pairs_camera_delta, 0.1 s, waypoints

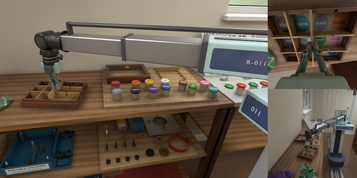R -375 -9 867, -4 86 50, 100 4 2, 4. Base. Camera 487, 4 -87 -49

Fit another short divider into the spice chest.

position x=+0 y=+5 z=+3 rotation rx=-0.4 ry=+0.4 rz=-0.2 grip=-4
